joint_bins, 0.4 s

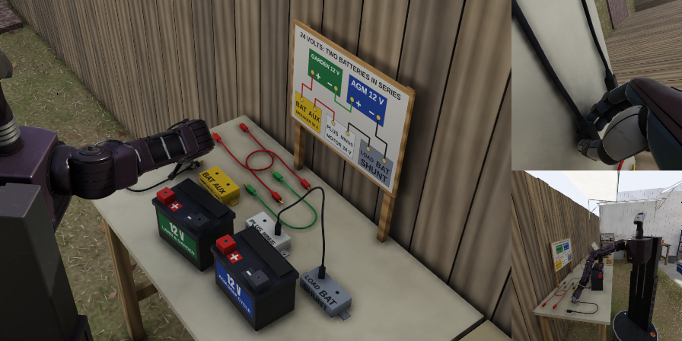R joints 73 35 -123 65 10 -16 54, 621 -235 816, 36 -38 -85, 71 71 -1, 18, tips 13 24 105, 20 55 106, 5 55 106, -8 34 55, -18 33 50. Torso joints 740. Base. Camera -889 -618 2115, 75 9 -65, 11 -99 0

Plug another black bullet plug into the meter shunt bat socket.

128 128 128 129 128 128 128 1 128 135 126 127 125 127 128 125 127 128 128 127 128 128 127 128 128 128 128
